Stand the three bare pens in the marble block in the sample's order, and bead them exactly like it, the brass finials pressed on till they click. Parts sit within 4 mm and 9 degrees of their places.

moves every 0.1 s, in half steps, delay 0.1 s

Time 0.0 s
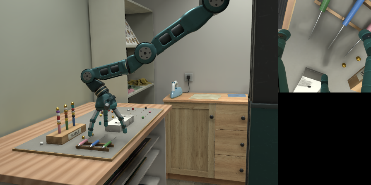C509 R463586535500600500406500533148t500416653i573542653m427542653e507504537

hold
R499500496498502500500t500506500i495497500m505497500
R497500492496506501500t500512500i490494500m510494500
R493498485490514504500t500511500i490494500m510494500
R492496477487522504500t500509500i491495500m509495500
R493496473482526503500t500506500i491495500m509495500
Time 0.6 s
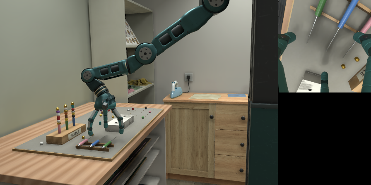C509 R461585532498600495408500540128t500428653i562536653m438536653e508505537

R493492469480528503500t500505500i491495500m509495500
R495490468478530502500t500505500i491495500m509495500
R494486466478530500500t500507500i491495500m509495500
R494484466478528500500t500508500i491495500m509495500
R496482464478528500500t500508500i490494500m510494500
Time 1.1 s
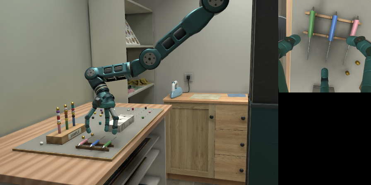C509 R459582523493597478422508562101t500437653i549529653m451529653e512510539

R500480464478528500500t500508500i490494500m510494500
R499476460476528500500t500508500i490494500m510494500
R500472455476528500500t500508500i490494500m510494500
R500468451478528500500t500509500i489494500m511494500
R497466448478528500500t500512500i489494500m511494500
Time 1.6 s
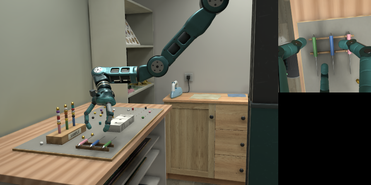C509 R459576512486591461440523577070t500450653i535520653m465520653e520518540

R497464446478528500500t500512500i489493500m511493500
R499460445478528502500t500513500i489493500m511493500
R499456445478528502500t500513499i493496499m507496499
R499452449476528502500t500513499i494497499m506497499
R500448453476528502500t500513500
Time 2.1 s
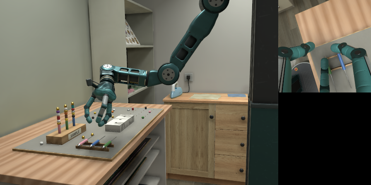C509 R458565497473582449462539584035t500469653i520512653m480512653e531527536

R503444459476528502500t500504498i493496497m507496497
R504440465476528500500t500513494i479488489m521488489
R505436471474526500500t500501500i500500501m500500501
R506434479474524500500t500510497i492495496m508495496
R506438487476522500500t500495503i510506505m490506505
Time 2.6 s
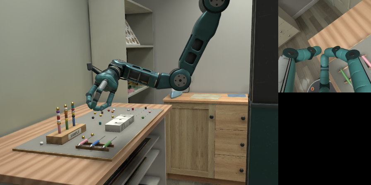C509 R458548487459569441482558580010t500482650i509505649m491505649e542533533

R505444495478520500500t500498502
R504468499484514501500
R502500502490508502500
R500524500496504501500
R498534500
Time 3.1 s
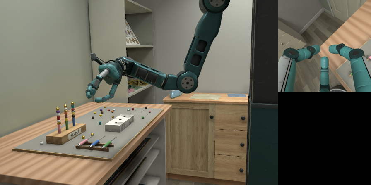C509 R459540486451560437493569572022t500481652i517510652m483510652e549536533

R500528500
hold
hold
hold
B500500497
B500500487
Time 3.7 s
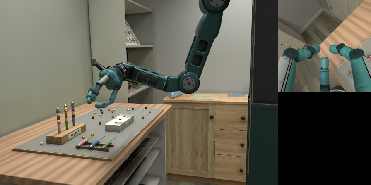C509 R459544486450560437493569572023t500481652i517510652m483510652e551536533

B500500474
R498500502 B500500461
B500500451
R501500504 B500500441
B500500433
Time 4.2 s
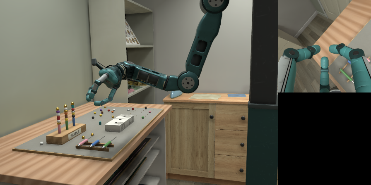C509 R455545501444560443500569572023t500481652i517510652m483510652e552536538

B500500427
B500500423
R500500502 B500500422
B500500423
B500500426
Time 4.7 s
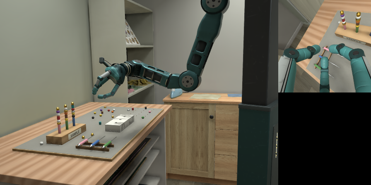C509 R454545540431560460520569570023t500481652i517510652m483510652e557536549

B500500430
B500500438
R500498498 B500500447
B500500457
R500500498 B500500469
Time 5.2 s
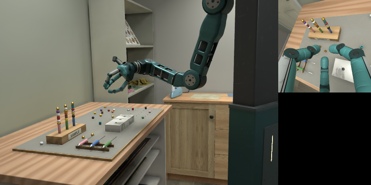C509 R462544574423560478536569563023t500481652i517510652m483510652e564536558

B500500482
R497500496 B502500493
R497500496 B510500499
B525500501
B540500501
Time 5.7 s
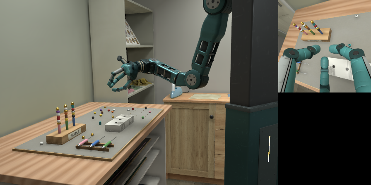C509 R465544583422560483540569560023t500481652i517510652m483510652e565536561

B551500500
B557500500
B558500500
B555500500
B547500500
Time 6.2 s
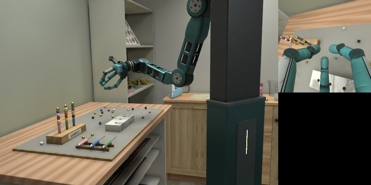C509 R450545607422560483540569560023t500481652i517510652m483510652e551536584

B535500500
B520500500
B506500502
B499500510
B498500522
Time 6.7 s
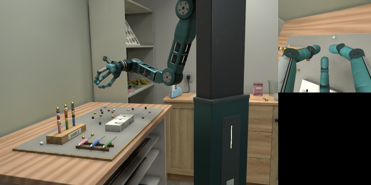C509 R442545620422560483540569560023t500481652i517510652m483510652e543536597

R501498494 B500500535
B500500547
B500500557
B500500565
R501498496 B501500570
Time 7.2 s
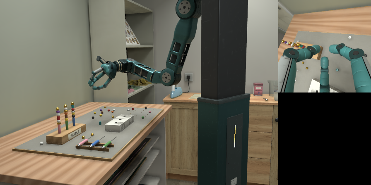C509 R436545600425560472531569565023t500481652i517510652m483510652e539536592

R503498493 B500500575
B500500578
B500500579
B500500577
B500500572
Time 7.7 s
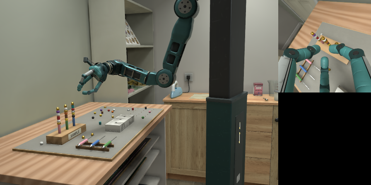C509 R431544560436560453512569571023t500481652i517510652m483510652e532536581

B500500567
B500500559
B500500550
B500500539
R499500504 B500500528
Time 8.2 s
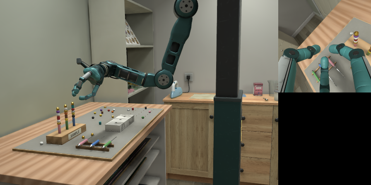C509 R435544527449560439495569572023t500481652i517510652m483510652e528536571

B500500516
hold
hold
R500500502
hold
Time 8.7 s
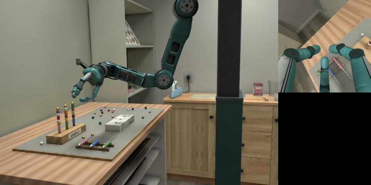C509 R437544519452560436491569572023t500481652i517510652m483510652e528536569

hold
hold
R506508499499500496500
R514520500500500490500
R524548500501500480500
R530576499500500474500
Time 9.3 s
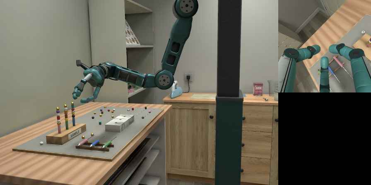C509 R439547520454562436493569572023t500481652i517510652m483510652e529536569

R534594498498500468500
R534600498500500465500
R530598499500500467500
R526592500501500471500
R516570501501500480500
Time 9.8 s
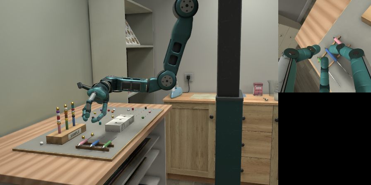C509 R448571519473572436513569571023t500481652i517510652m483510652e531537569

R508544501500500488500
R504520499501502494500
R502506500
hold
hold
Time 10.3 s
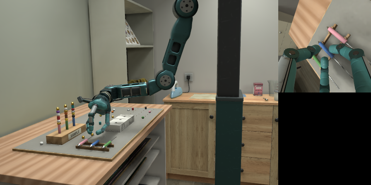C509 R451582519481574436521567571023t500481652i517510652m483510652e530537569

R504506489
R511514480500498500500
R512528476
R510536478
R507534485
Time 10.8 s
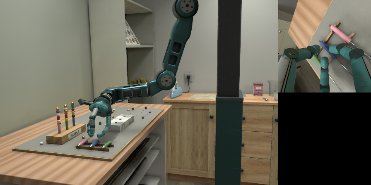C509 R452585516481574436521567572023t500481652i517510652m483510652e530537568

R503528493
R500520500
R500514502
hold
R498506500
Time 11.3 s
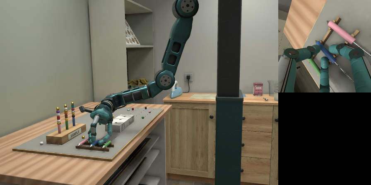C509 R453591514482574436521567571022t500481652i517510652m483510652e529536567

hold
Rt500504500i496498500m503498500
hold
Rt500504500i496498500
Rt500504500i496498500m503498501
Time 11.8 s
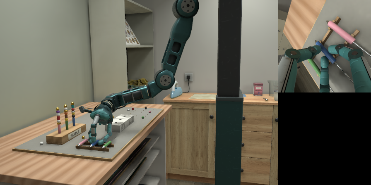C509 R453592514482574436521567571017t500483652i515508652m486508652e529536567

Rt500504500i496498500
Rt500504500i501500500m498501500
R500502500t500501500i498499499m501499499
Rt500503498i493496497m506497497
Rt500504498i491495496m508496497
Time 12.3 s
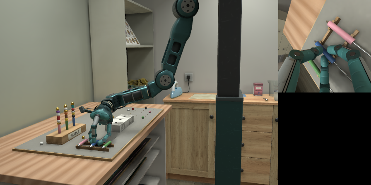C509 R453592514481574436521567571012t500487653i513508653m487508652e529536567

Rt500504498
Rt500504498i493496496
hold
hold
R500492500
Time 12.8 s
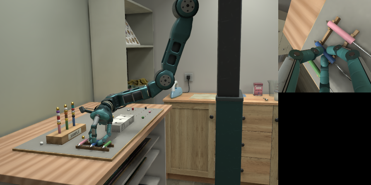C509 R453592514481574436521567571010t500488652i512507652m488507652e529536567

R500482502
R501470508504502497500
R505464519509508492500t500501499i492496496
R511462541516514487500i492496496m507497496
R516466558521518482500i492497496m507497496
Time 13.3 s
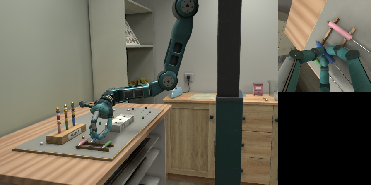C509 R454585519482579442528561574009t500490651i512507652m488507652e535538568

R518472568525520481500t500501500i492497496m507497497
R520478570525520481500i492497496m507497497
R520482568525522479500i492497496m507497497
R517482566525522479500i492497496m508497497
R517484564525520481500i492497496m508497497
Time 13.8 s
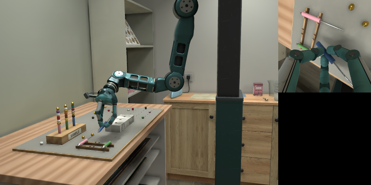C509 R459579536488592462549539578009t500490651i512507652m488507652e540539569

R517486562525520481500i492497496m508497497
R517488562525520479500i492497496m508498496
R515488562525520479500i492498496m508498496
R515488564525520481500i492498496m508498496
R517490564525520481500i492498496m508498496
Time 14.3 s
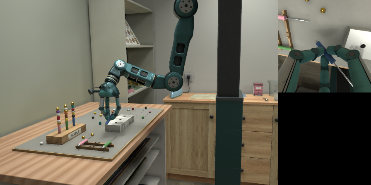C509 R464576553500599485568511572009t500490651i512507652m488507652e540539570

R517490562525520479500i491498496m508498496
R515490562525520479500i491498496m508498496
R515492564527520481500i491498496m508498497
R515494564527520481500t499500500i491498496m508498497
R517494566525520479500i491498496m508498497
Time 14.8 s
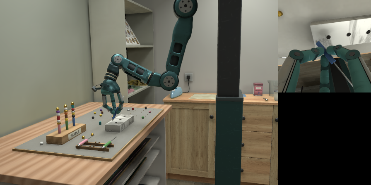C509 R469573571517598507580483557009t500490651i512507652m488507652e535538571

R518494568525518479500i491498496m508498496
R516496570525518481500i491498496m508498496
R517498572525520481500i491498496m508498496
R519502572525520481500i491498496m508498496
R518506568523518482500i491498496m508498496
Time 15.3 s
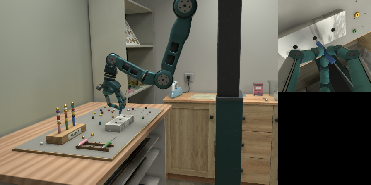C509 R475572591537590523583457535009t500489651i512507652m488507652e529536573

R513508553518514487500i491498496m508498496
R507508531513508492500i491498496m508498496
R502504514i491498496m508498497
Rt500499501i491498496m508498497
R500500500i491498496m508499497
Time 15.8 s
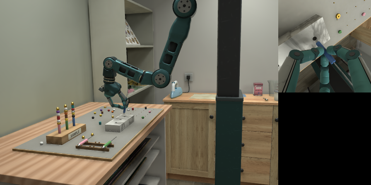C509 R477574601547583529581446522009t500489651i512507652m488507652e526535574

Ri491498496m509498496
R500502500i491498496m509498496
R500512502498500498500t500500499i491498496m509498496
R503522504i491498496m509498496
R501520504498500498500i491498496m509498496
R498516502i491498496m509498496
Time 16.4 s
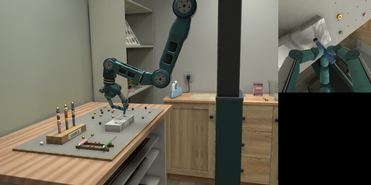C509 R478576601548583529581446522009t500488651i512507652m488507652e527535575

R498512500i491498496m509498496
R500510500i491498496m509498496
R500506500i491498496m509498496
R502504500t500503499m506496497
R504504497
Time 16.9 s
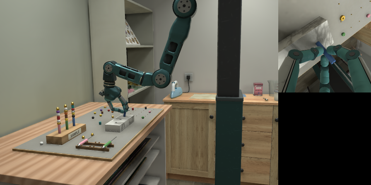C509 R477579601548583528581446523009t500488651i512507652m488507652e527536575

hold
R502502500
R502504500
R500504500497500494500
R496504501496500489500
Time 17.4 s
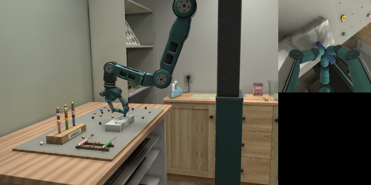C509 R478580601548583528581446523009t500490651i512507652m488507652e528536574

R492502503495500483500m507496496
R490504504494500479500
R489506504492500479500i492496496
R489506504493500481500i493496497m507497497
R494502501496500489500m507497497
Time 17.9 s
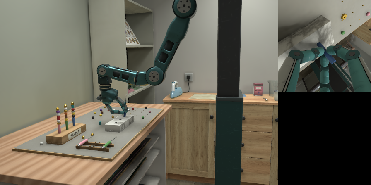C509 R476581602560576524571435526008t500490651i512507652m488507652e518532577

R498500500m507497497
Ri492496496m507497497
Ri492496496m508497497
Ri492497496m508497496
R500508500i492497496m508497496
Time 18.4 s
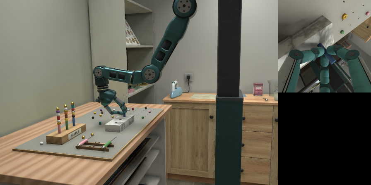C509 R476582602564573523568432527008t500490651i512507653m488507652e515530578

R500516500i492497496m507497496
R500516500t500501500i492497496m507497497
R500512500i492497496m507497497
R500504500494500513500i492497496m507497497
R502498502489500528500i494498497m506498497
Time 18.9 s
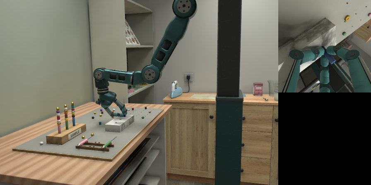C509 R476585602564573523568432527008t500490651i512507652m488507652e515530578

R506496501486500535500t500500499i498499499m502499499
R506494501487500533500t500499500i501500500m499500500
R502496502492500522500t500498500i501501500m499501500
R500496500t500497501i502501500m498501500
R498496498t500496501i502501500m498501500
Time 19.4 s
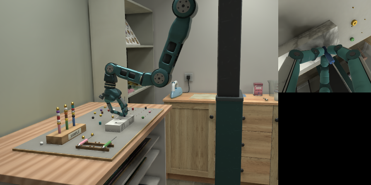C509 R476584602543589515583454533011t500490651i513508653m487508652e527535578

R498494498t500494501i503502500m496502500
R500492500t500494501
R502492502t500495501m498501500
hold
R500498500
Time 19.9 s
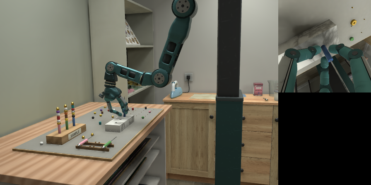C509 R476582602543589514583455533021t500482652i517510653m483510652e527535578

Rt500499500
hold
R498498500
R493486497
R487474494
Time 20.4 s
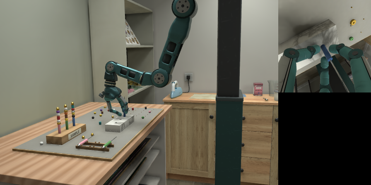C509 R476582602543589514583455533022t500480652i517510653m483510652e527535578

R467468487
R450468478
R452474468495496505500
R464482457488490510500
R480490443483484517500
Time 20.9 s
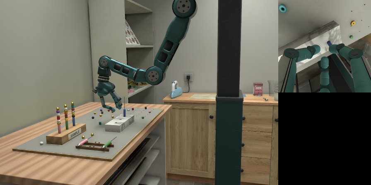C509 R467575597542590514583456534022t500480652i517510653m483510652e519532578

R490494431479482520500
R497496425477482520500
R497498425477482520500
R498500427477480522500
R498502431477480522500
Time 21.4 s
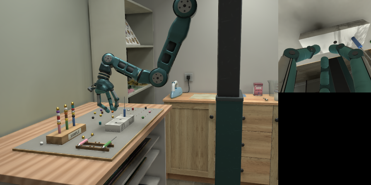C509 R463573579524597502581478554022t500480652i517510653m483510652e524535575

R503502433477480520500
R503502433477482520500
R503504435475482521500
R503504435475480521500
R503506433477480520500
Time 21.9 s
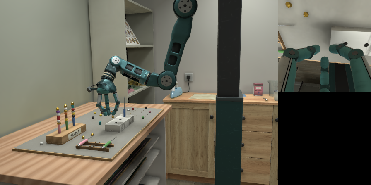C509 R462574560506599484572507569022t500480652i517510653m483510652e534538572

R503506435477480520500
R503506435477480520500
R503506433477482522500
R503508433477482522500
R504510430475480521500
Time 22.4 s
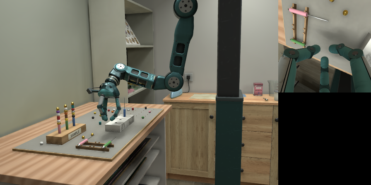C509 R462575541492593464554534577022t500480652i517510653m483510652e541539570

R504512430475480521500
R504514428477480520500
R502518431479482520500
R503520437479482520500
R502520455482486515500
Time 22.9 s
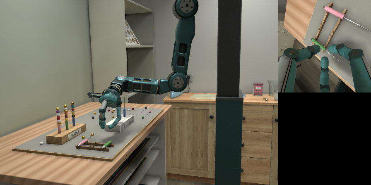C509 R463578522484581444531558575022t500480652i517510653m483510652e544540568

R500518476490492510500
R499510492495496505500
hold
hold
hold
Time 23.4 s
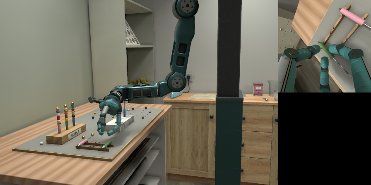C509 R463581515481574436521567571022t500480652i517510653m483510652e543539568

R508508490
R513516480500502500500
R514528475
R514536477500502500500
R510536486
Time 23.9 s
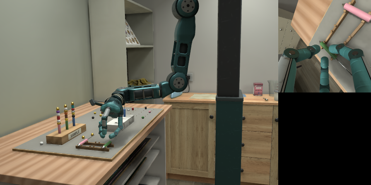C509 R465585512481574436521567571022t500480652i517510653m483510652e544540568

R503528495
R498518498
R498514500
hold
hold
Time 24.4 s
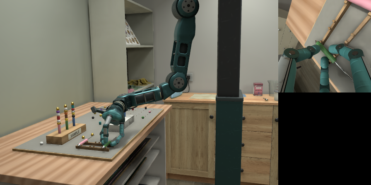C509 R466591510481574436521567571022t500480652i516509652m483510652e543539567

Rt500502500i498499500m502499500
Rt500505500i496498500m504498500
hold
Rt500505500i496497500m504498500
Rt500505500i499500500m504497500
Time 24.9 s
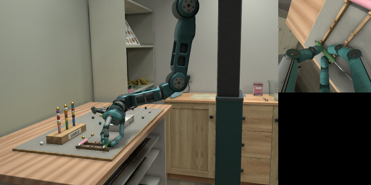C509 R466592510481574436522567571016t500484652i514508653m485508652e543540567

Rt500505500m504498500
Rt500501500i498499499m501500500
Rt500503498i494496497m505497497
Rt500505497i491495496m508496496
Rm507496496
hold
Rt500504498
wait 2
R500494500
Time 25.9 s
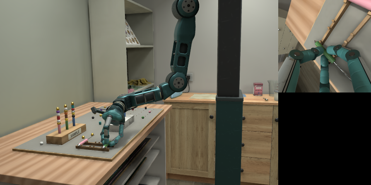C509 R466592510480574436522567571009t500489652i512507653m488507652e543540567

R500482502502502500500
R501470508506504497500m507496496
R501462518511508492500t500502499
R503462540520512486500t500501499
R506466558526516483500i492496496m507497496
